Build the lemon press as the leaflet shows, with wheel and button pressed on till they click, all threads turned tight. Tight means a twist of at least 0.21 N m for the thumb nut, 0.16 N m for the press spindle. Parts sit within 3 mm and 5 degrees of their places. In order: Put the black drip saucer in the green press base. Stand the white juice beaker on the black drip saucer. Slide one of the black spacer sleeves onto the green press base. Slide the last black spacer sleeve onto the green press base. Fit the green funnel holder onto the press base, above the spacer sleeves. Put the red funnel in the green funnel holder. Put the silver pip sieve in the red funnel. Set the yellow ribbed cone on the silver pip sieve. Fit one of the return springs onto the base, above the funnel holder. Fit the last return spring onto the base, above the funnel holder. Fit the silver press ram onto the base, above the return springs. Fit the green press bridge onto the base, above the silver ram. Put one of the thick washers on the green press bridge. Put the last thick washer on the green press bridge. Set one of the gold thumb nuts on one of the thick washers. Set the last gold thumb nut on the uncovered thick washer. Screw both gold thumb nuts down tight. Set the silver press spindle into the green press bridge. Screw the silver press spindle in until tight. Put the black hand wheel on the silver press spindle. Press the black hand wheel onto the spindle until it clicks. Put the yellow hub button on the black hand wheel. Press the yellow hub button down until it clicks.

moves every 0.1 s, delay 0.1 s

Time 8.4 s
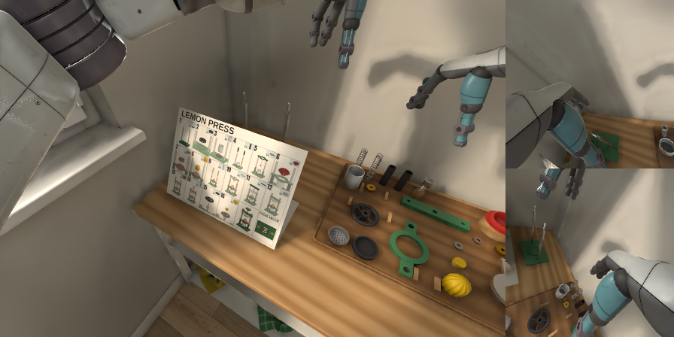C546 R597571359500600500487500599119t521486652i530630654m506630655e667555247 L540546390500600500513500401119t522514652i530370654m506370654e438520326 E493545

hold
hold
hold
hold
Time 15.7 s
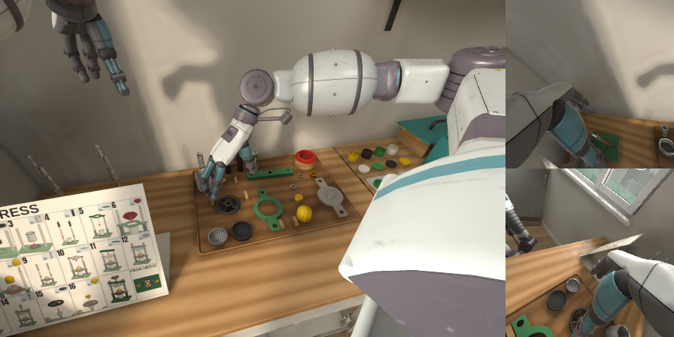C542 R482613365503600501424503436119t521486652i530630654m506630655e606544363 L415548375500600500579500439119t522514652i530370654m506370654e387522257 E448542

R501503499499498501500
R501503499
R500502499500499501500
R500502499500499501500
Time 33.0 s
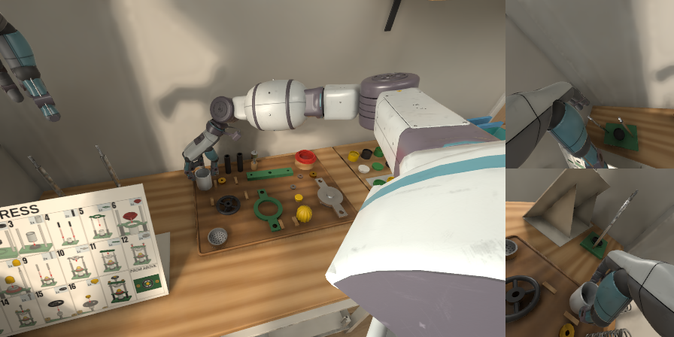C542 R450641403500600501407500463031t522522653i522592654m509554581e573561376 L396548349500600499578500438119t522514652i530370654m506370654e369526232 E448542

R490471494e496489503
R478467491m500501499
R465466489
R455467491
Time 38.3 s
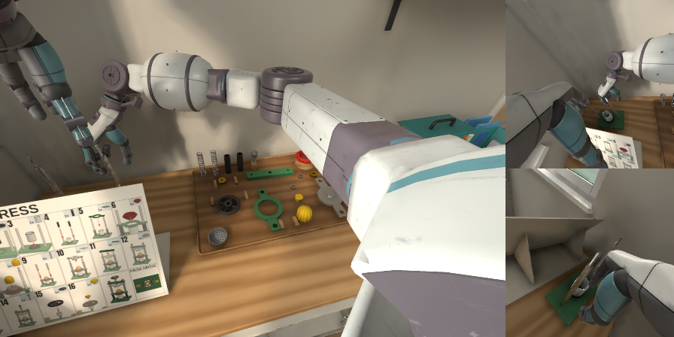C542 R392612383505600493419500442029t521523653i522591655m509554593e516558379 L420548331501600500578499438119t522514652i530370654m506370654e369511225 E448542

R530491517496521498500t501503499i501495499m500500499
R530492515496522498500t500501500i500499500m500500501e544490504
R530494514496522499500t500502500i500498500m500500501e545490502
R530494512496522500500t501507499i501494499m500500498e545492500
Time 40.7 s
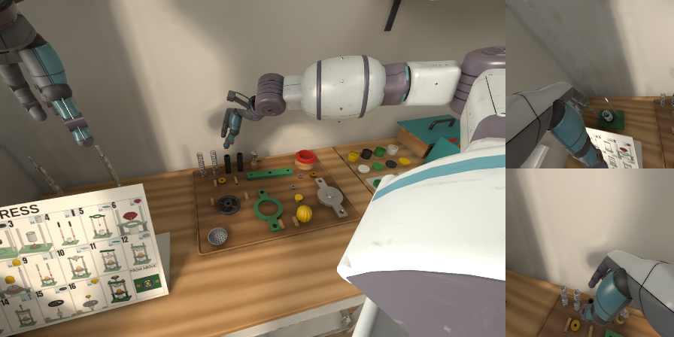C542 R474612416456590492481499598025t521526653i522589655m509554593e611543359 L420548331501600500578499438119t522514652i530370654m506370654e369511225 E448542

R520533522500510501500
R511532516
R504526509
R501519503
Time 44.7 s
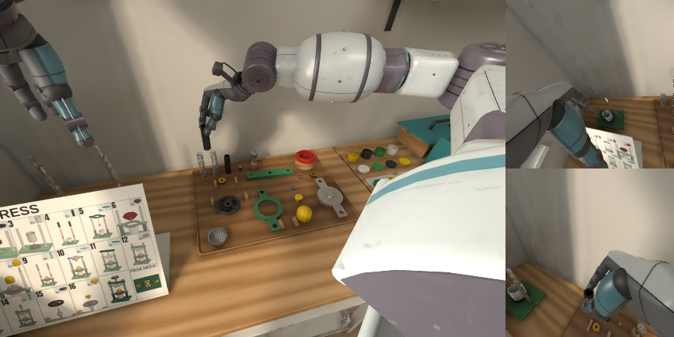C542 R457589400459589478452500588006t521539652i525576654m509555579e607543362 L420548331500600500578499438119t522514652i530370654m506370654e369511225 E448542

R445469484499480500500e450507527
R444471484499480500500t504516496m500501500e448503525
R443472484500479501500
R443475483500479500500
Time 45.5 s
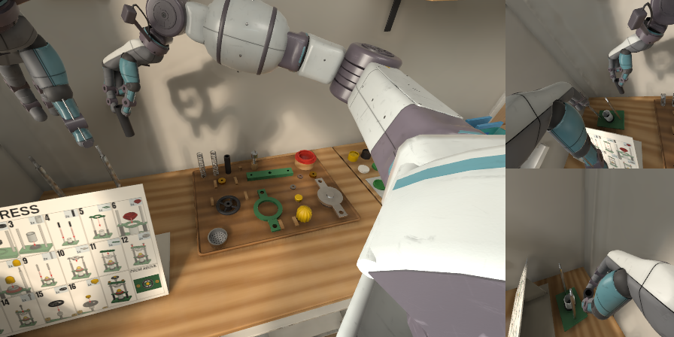C542 R409566384481588458410501544006t522540653i524577654m509556579e557548381 L420548331500600500578499438119t522514652i530370654m506370654e369511225 E448542

R441481479500483500500e424496501
R441483478500483500500e425494495
R440487477500484501500e426494490
R441491476500486501500e428495485
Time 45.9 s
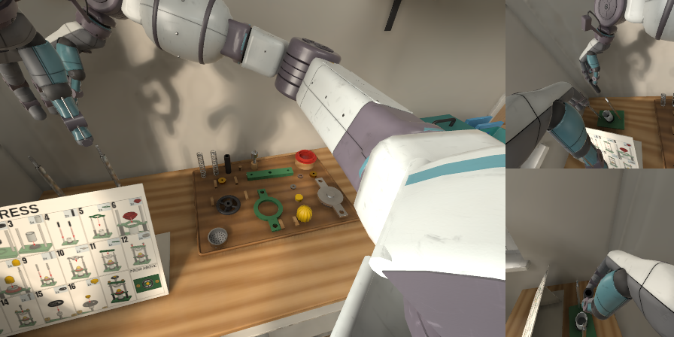C542 R384558374493588453402502518006t522540653i524577654m509556579e525546381 L420548331500600500578500438119t522514652i530370654m506370654e369511225 E448542

R446497476501488500500e435496482
R453501477501491500500e444494482
R465511482500494500500
R477516489500496501500
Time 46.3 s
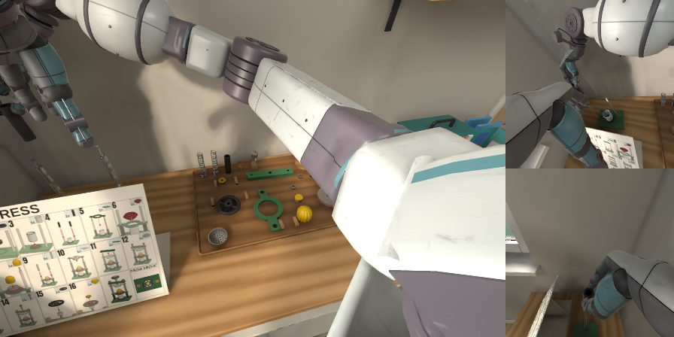C542 R362558364502588453400503501006t522540653i524577654m509556579e496543374 L420548331501600500578499438119t522514652i530370654m506370654e370511225 E448542

R490518496500497501500
R498515499
R500509500t504516495
hold
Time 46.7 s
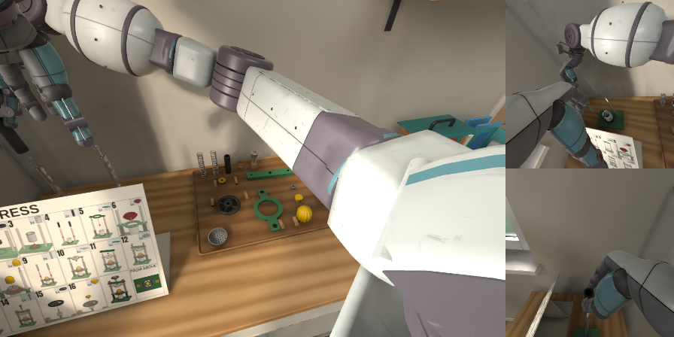C542 R358564362503588453400502497006t522540653i524577654m509556579e489547370 L420548331500600500578499438119t522514652i530370654m506370654e369511224 E448542

hold
hold
hold
hold
hold
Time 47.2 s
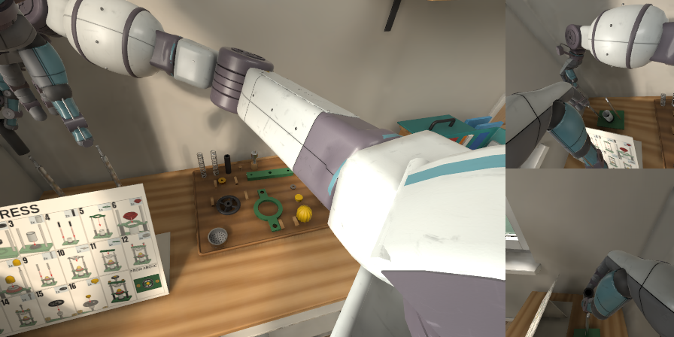C542 R357565362503588453400502497006t523540653i524577654m509556579e489547371 L420548331501600500578499438119t522514652i530370654m506370654e369511225 E448542

hold
R501501501
R502503502499500500500
hold
R501502501499500501500
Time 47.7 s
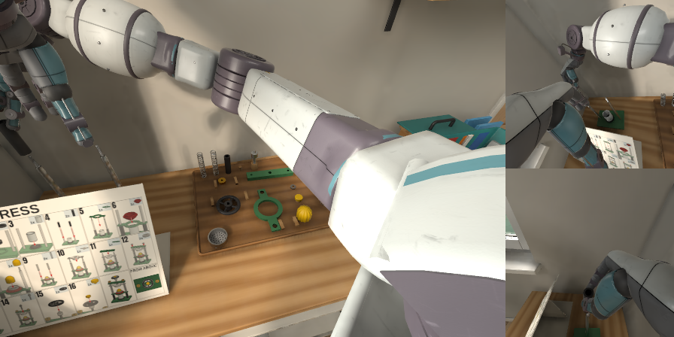C542 R358566362503588452400502497006t523540653i524577654m509556579e489548371 L420548331501600500578499438119t522514652i530370654m506370654e369511225 E448542

R500505500
R500510500
R500514500
R500517500
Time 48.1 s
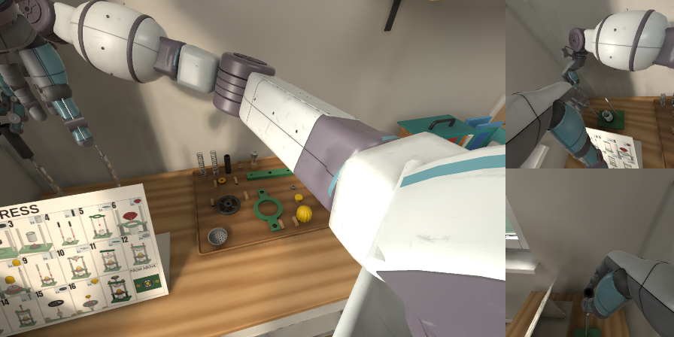C542 R358568362502588452400501497006t523540653i524577654m509556579e490550371 L420548331501600500578499438119t522514652i530370654m506370654e369511225 E448542

R500519500
R500517501e502505501
R500515500
R500512500
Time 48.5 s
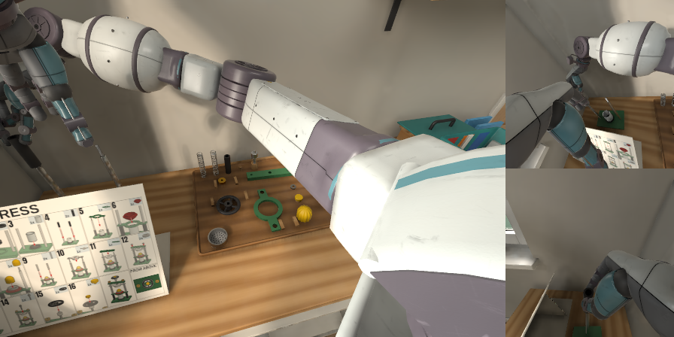C542 R358576362502587452400501497006t523540653i524577654m509556579e491553371 L420548331501600500578499438119t522514652i530370654m506370654e369511224 E448542

R500507499
hold
hold
hold
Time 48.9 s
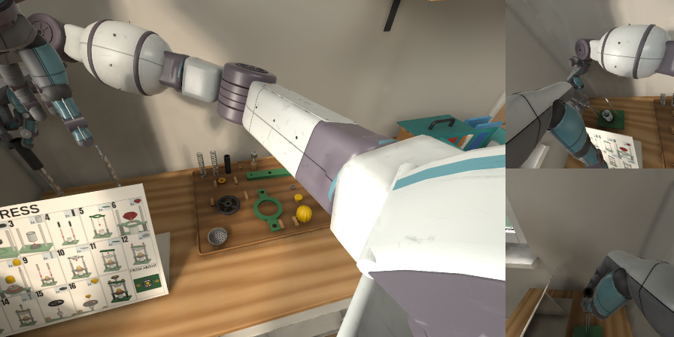C542 R358577362502587452400500497006t524540653i525577654m509556579e491554372 L420548331500600500578500438119t522514652i530370654m506370654e369511225 E448542

R500503501
R500500501
R500498500
R500496500
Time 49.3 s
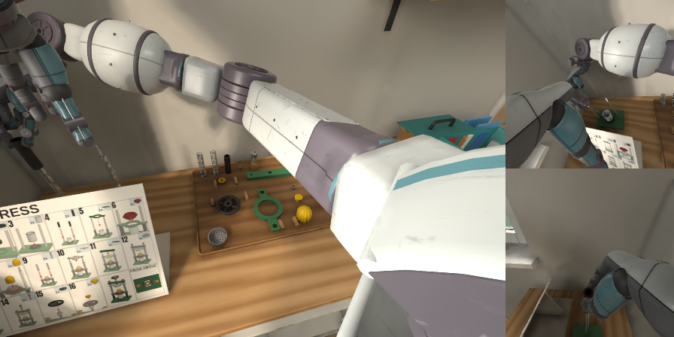C542 R358577362502587452400501497006t523540653i525577654m509556579e491554371 L420548331501600500578499438119t522514652i530370654m506370654e369511225 E448542

hold
R500498500
hold
hold
hold
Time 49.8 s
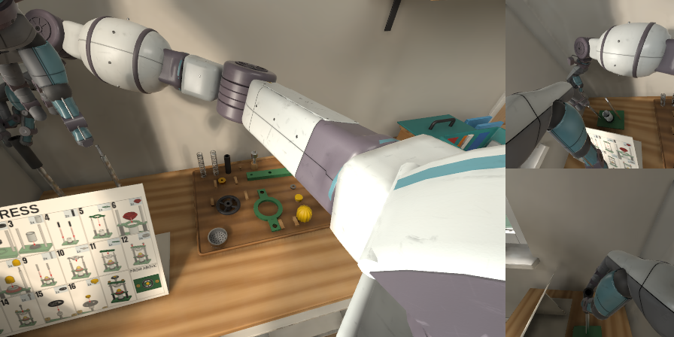C542 R358576362502588452400501497006t523540653i525577654m509556579e491554371 L420548331500600500578499438119t522514652i530370654m506370654e369511225 E448542

R500500500500499499500
R501500500
hold
hold
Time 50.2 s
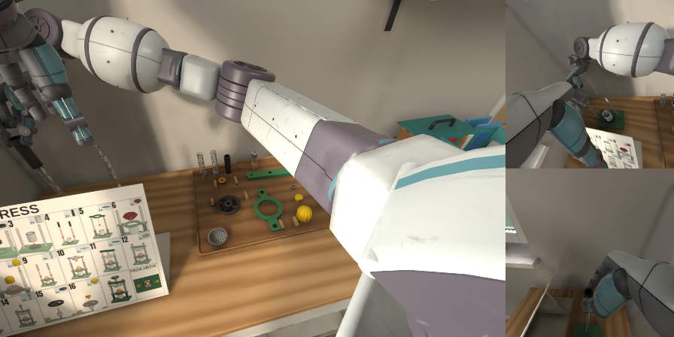C542 R358576362503588452400502496006t523540653i525577654m509556579e491553371 L420548331501600500578499438119t522514652i530370654m506370654e369511225 E448542

R500503501
R500505501
R500506500
R500506500
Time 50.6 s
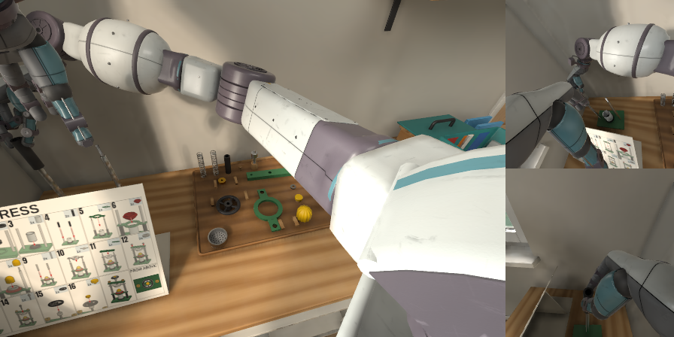C542 R358577362503587452400501496006t523540653i525577654m509556579e491554371 L420548331500600500578499438119t522514652i530370654m506370654e369511225 E448542

R500506500
hold
hold
hold
Rt501516495
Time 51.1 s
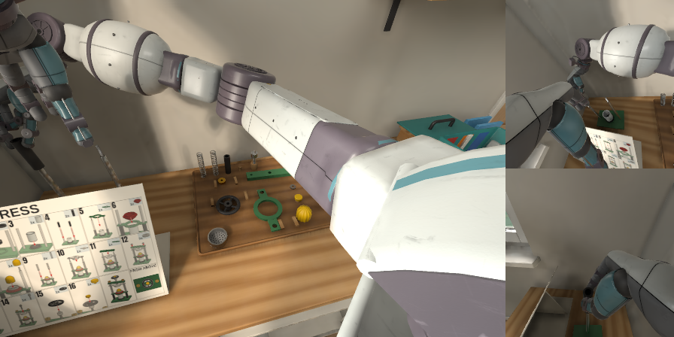C542 R358577362503587452400501496006t524540653i525577654m509556579e491554371 L420548331500600500578500438119t522514652i530370654m506370654e369511225 E448542

hold
R500504501
R500503500
R500502500
R498501500
hold
R499500500
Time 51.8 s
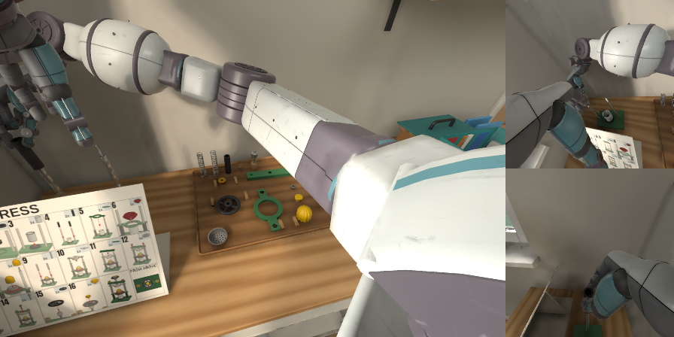C542 R358577362503587452400501496006t523540653i525577654m509556579e491554371 L420548331500600500578499438119t522514652i530370654m506370654e369511225 E448542

R501499501
R500500502
R500499501
R502498500
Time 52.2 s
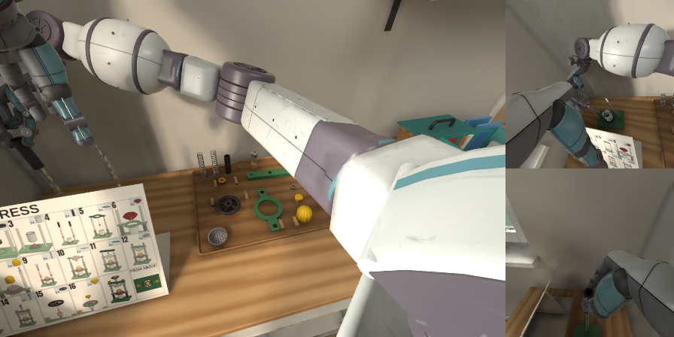C542 R358577363503587452400502496006t523540653i525577654m509556579e491554371 L420548331501600500578499438119t522514652i530370654m506370654e369511225 E448542

hold
R501500501
R500502500
R500503500
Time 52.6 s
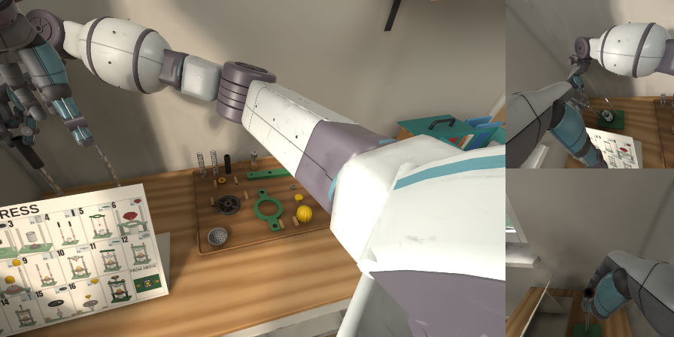C542 R359576363503588452400502496006t523540653i525577654m509556579e491554371 L420548331500600500578499438119t522514652i530370654m506370654e369511225 E448542

hold
R500502500
hold
R499502499
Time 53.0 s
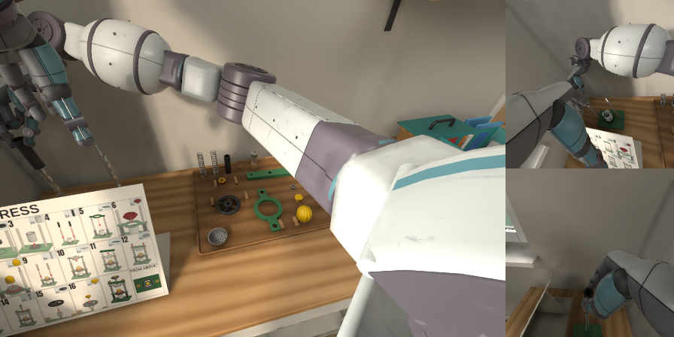C542 R359577363503587452400501496006t523540653i525577654m509556579e491554371 L420548331500600500578499438119t522514652i530370654m506370654e369511225 E448542

hold
R500501500
R501500499
hold
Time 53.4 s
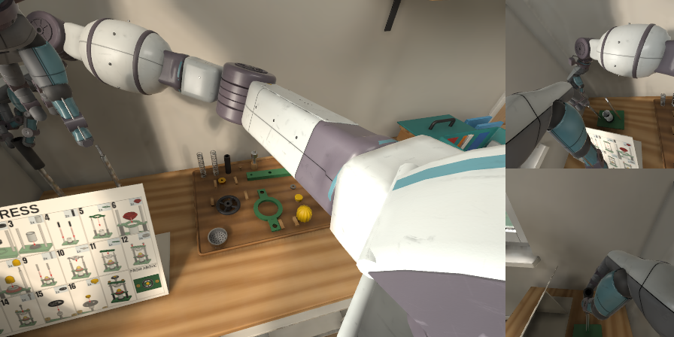C542 R359577363503587452400502496006t523540653i525577654m509556579e491554371 L420548331501600500578499438119t522514652i530370654m506370654e369511225 E448542

R500499499
R499499498
R499500499
R500502500
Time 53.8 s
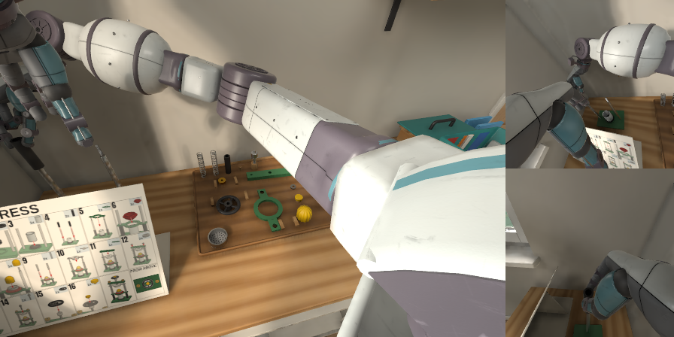C542 R359577362503587452400502496006t522540653i525577655m509556579e491554371 L420548331501600500578499438119t522514652i530370654m506370654e369511225 E448542

hold
R500502500
R500503500
R500501500
R499500500
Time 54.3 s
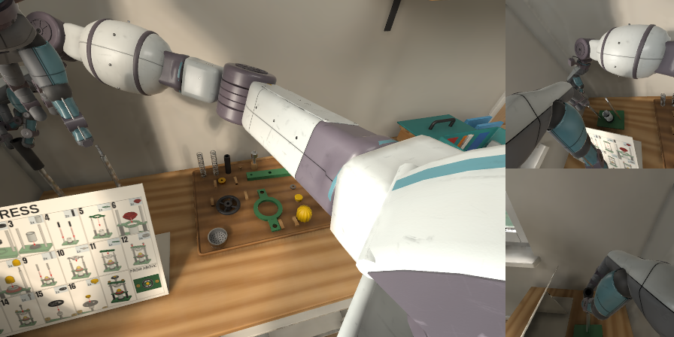C542 R359577362503587452400501496006t523540653i525577654m509556579e491555371 L420548331500600500578500438119t522514652i530370654m506370654e369511225 E448542

R498501500
R498500500
R498499500
R499499500
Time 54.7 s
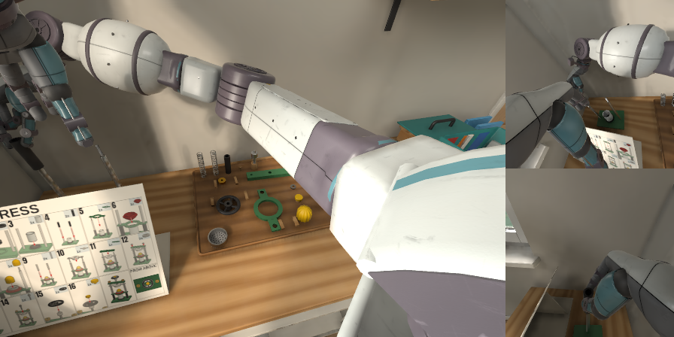C542 R358577362503587452400502496006t523540653i525577655m509556579e491554371 L420548331500600500578499438119t522514652i530370654m506370654e369511225 E448542

R500498501
R500498502
R500500501
R500502500
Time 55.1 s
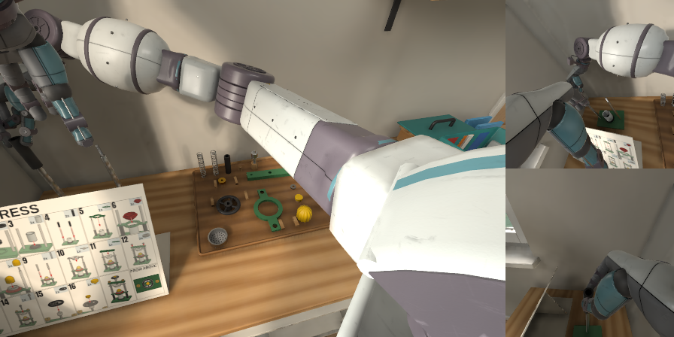C542 R358576362503587452400502496006t523540653i525577655m509556579e490554371 L420548331500600500578499438119t522514652i530370654m506370654e369511225 E448542

R500502500
R500502501
R500502500
R500503500
hold
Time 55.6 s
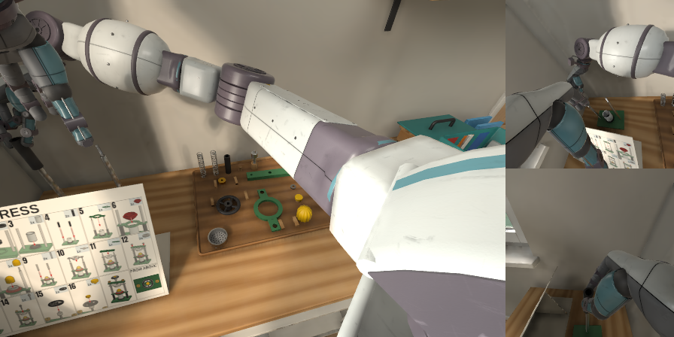C542 R358577362503587452400502496006t523540653i525577654m509556579e490555371 L420548331500600500578499438119t522514652i530370654m506370654e369511225 E448542

R500501500
R499500501
R499501502
R500500502
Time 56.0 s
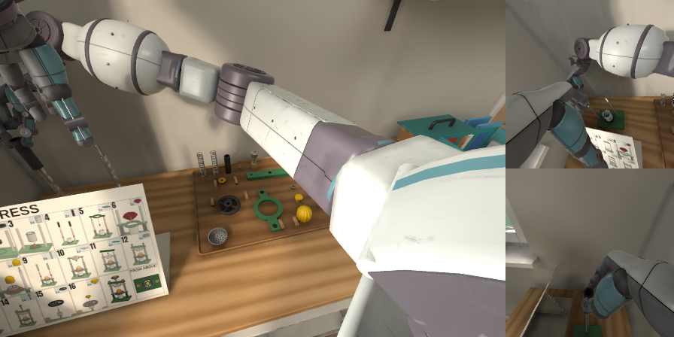C542 R358577363503587452400502496006t523540653i525577654m509556579e490555371 L420548331501600500578499438119t522514652i530370654m506370654e369511225 E448542

R502499501
hold
R501499500
R501499500
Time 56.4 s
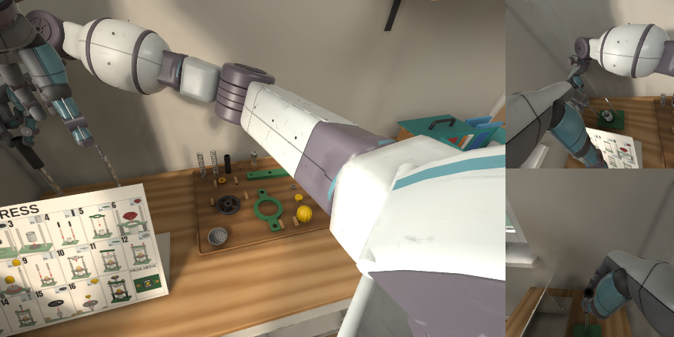C542 R358577363503587452400502496006t523540653i525577655m509556579e490554371 L420548331501600500578499438119t522514652i530370654m506370654e369511225 E448542

hold
R500501500
R500502500
R500502500
R500502500
